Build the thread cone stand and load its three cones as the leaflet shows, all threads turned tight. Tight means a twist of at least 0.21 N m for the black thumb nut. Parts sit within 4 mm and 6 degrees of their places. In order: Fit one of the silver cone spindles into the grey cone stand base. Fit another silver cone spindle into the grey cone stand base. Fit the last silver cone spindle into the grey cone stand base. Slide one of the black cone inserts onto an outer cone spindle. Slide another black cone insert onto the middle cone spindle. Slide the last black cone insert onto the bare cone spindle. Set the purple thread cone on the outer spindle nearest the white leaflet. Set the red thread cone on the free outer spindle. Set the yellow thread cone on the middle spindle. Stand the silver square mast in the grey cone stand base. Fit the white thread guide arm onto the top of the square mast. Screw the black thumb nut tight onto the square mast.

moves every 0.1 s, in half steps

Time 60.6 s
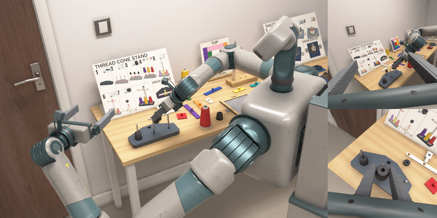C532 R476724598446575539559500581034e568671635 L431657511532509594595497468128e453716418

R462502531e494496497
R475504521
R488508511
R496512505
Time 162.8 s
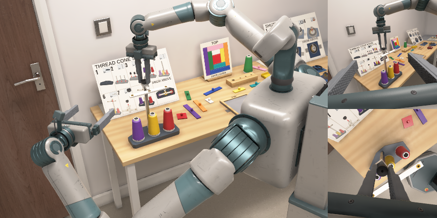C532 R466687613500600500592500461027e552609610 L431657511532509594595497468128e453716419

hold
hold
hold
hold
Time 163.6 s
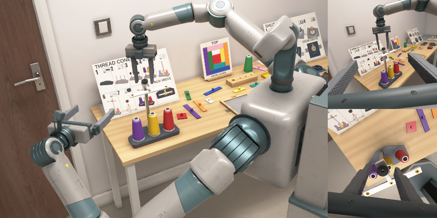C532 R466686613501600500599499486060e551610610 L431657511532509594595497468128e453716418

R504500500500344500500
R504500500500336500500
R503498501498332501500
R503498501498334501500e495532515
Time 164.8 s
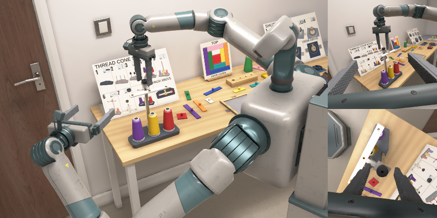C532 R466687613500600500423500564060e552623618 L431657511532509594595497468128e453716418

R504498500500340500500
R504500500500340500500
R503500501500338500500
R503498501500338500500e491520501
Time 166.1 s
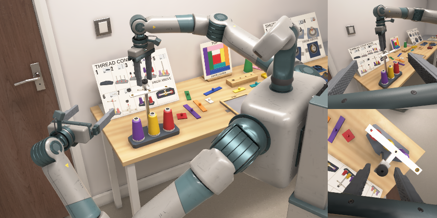C532 R466687613500600500441500419060e551629620 L431657511532509594595497468128e453716418

R504498500500500500460
R504498500500500500460
R504498500500500500460
R503498501500500500490
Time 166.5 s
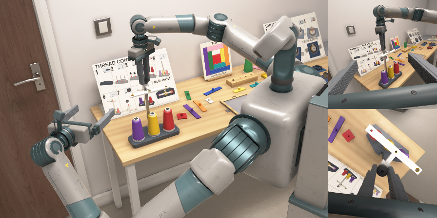C532 R466687613500600500441500419028e551629620 L431657511532509594595497468128e453716418

R503498501500514500490e493492492
R503498501500556500490
R504498500500602500500e496476489
R504498500500638500500
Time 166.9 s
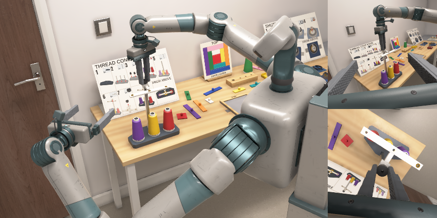C532 R466687613500600500425500434027e551627619 L431657511532509594595497468128e453716418

R504500500502654499500
R504500500500658500500
R504500500500660500500
R504500500499660498500
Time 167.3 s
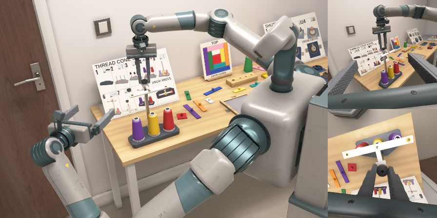C532 R466687613499600500400499499027e552624619 L431657511532509594595497468128e453716419

R504500500499662498500e491480484
R504500500499662498500
R504500500499662498500
R506500499499662498500
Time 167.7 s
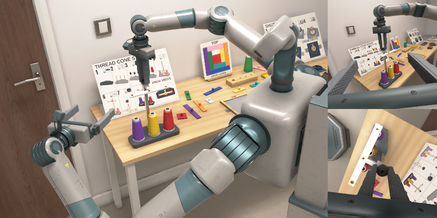C532 R466687613499600500442499581027e552620617 L431657511532509594595497468128e453716419

R506500499499662498500
R506500499497662499500e492478482
R504500500498662501500
R503500498498662501500
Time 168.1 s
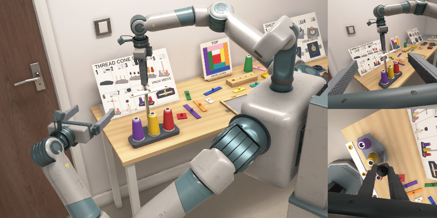C532 R466687613500600500513500599027e552616615 L431657511532509594595497468128e453716419

R503500498500664500500
R502500499500666500500
R503500501498668501500e490474474
R503500501498670501500
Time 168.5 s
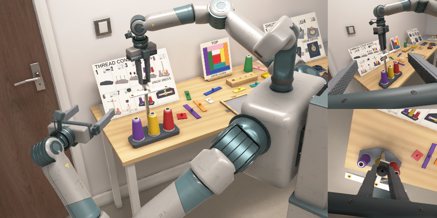C532 R466687613500600500589500545027e552612612 L431657511532509594595497468128e453716419

R504500500500670500500
R504500500499644498500
R503500501499596498500
R504500500499550498533
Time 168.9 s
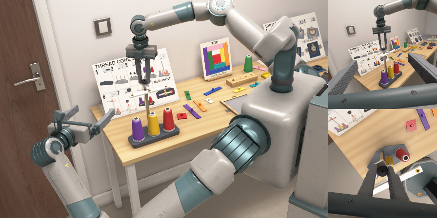C532 R466687613500600500595500468027e551607608 L431657511532509594595497468128e453716419

hold
hold
R503496501
R503496501500472500500
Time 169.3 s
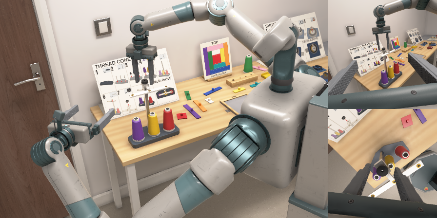C532 R466687613500600500592500460060e551607608 L431657511532509594595497468128e453716419

R503496501500424500500
R504498500500378500500
R504498500500350500500
R504500500500338500500e499534522
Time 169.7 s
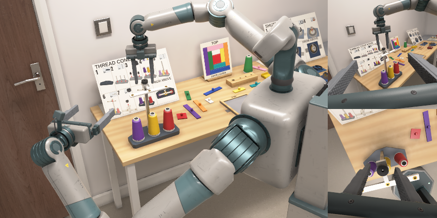C532 R466687612501600500600499509060e551610610 L431657511532509594595497468128e453716419

R504498502500334500500
R503498501500332500500
R503498501500330500500
R503498501498332501500
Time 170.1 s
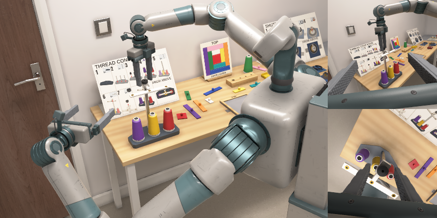C532 R466687613500600500557499582060e552615614 L431657511532509594595497468128e453716419

R504500500500334500500e495532515
R504500500500336500500
R504498500500338500500
R503498501500340500500
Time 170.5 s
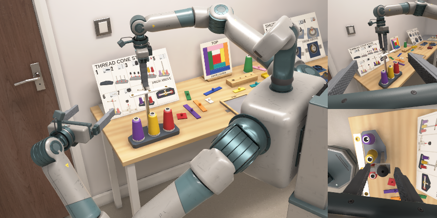C532 R466687613500600500483500599060e552619616 L431657511532509594595497468128e453716419

R503498501499340498500e494528506
R503498501500340500500
R504498500499338498500
R504498500500338500500
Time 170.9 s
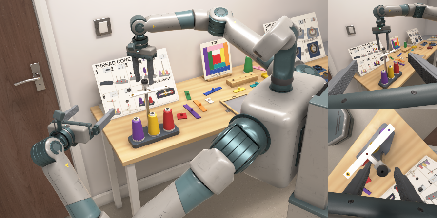C532 R466687613500600500410500543060e552623618 L431657511532509594595497468128e453716418

R503498501500338500500
R503500501500338500500e492522502
R503500501500338500500
R503498501500344500500
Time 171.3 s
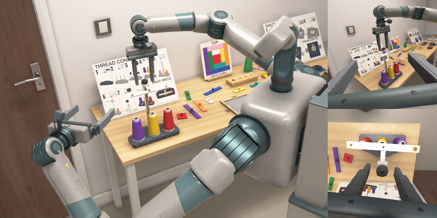C532 R466687613500600500408500460060e552626619 L431657511532509594595497468128e453716419

R504498500500382500500
R504498500500428500500
hold
hold
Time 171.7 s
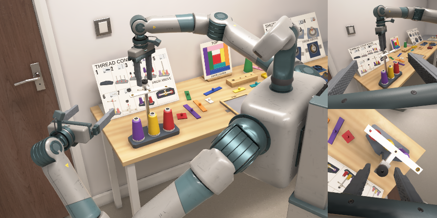C532 R466687613500600500440500420060e551628620 L431657511532509594595497468128e453716419

hold
hold
R502498499500500500460
R502498499500500500460
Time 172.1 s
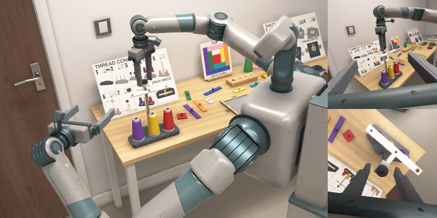C532 R466687613500600500441500419060e551628620 L431657511532509594595497468128e453716418

R502498499500500500460
R504498500500500500472
R504498500500506500500
R504498500500544500500
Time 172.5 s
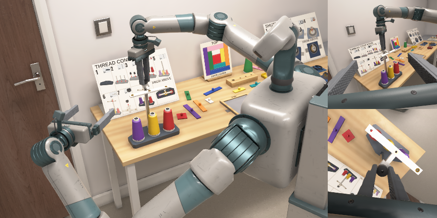C532 R466687613500600500440500420028e551628620 L431657511532509594595497468128e453716418

R504498500500590500500
R503498501500630500500e495488491
R503498501500650500500
R504498500500656500500
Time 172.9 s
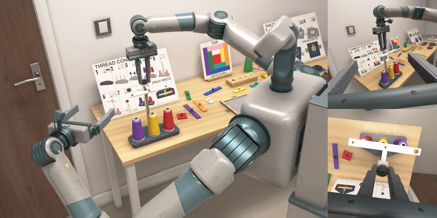C532 R466687613500600500404500472028e552626619 L431657511532509594595497468128e453716418

R504498500500660500500e495480487
R504498500500660500500
R504498500499662498500
R504500500499662498500
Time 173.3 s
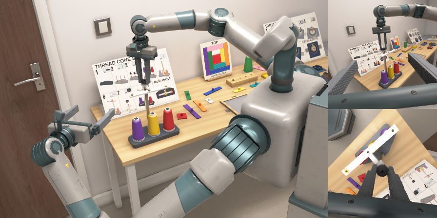C532 R466687613499600500410499544028e552623618 L431657511532509594595497468128e453717419

R504500500499662498500e493480483
R504500500499662498500
R504500500497662499500
R504498500497662499500
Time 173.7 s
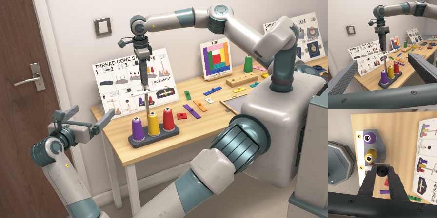C532 R466687613500600501485499599028e552619616 L431657511532509594595497468128e453716418

R504500500498662501500
R504500500498662501500e491474480
R503500498500664500500
R503500498500666500500
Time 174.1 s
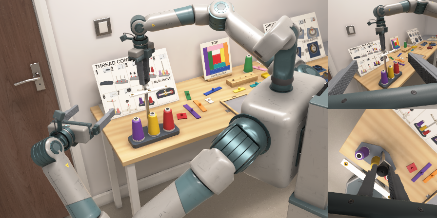C532 R466687613500600500565500576028e552615614 L431656511532509594595497468128e453716419

R503500498500668500500
R504500500498670501500
R505500501498670501500
R504500500500654500500
